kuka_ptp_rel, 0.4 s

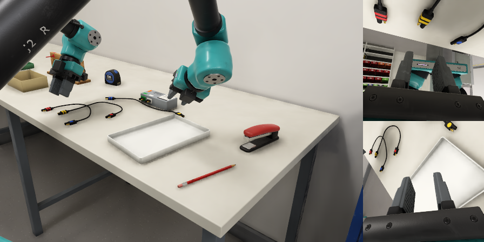R joints 11 37 93 49 39 106, 665 -273 933, 42 66 -63, 49 -74 -46, 34. L joints -10 58 73 -10 88 17, 642 159 884, -59 0 -81, -5 -100 4, 35. Camera -87 -621 1214, 84 38 -40, 42 -91 2

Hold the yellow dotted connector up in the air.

R: PTP_REL {A1 -9.23, A2 14.62, A3 -22.40, A4 -33.69, A5 13.86, A6 13.39}
L: PTP_REL {A1 -0.92, A2 7.99, A3 -5.96, A4 -8.38, A5 12.13, A6 -10.24}
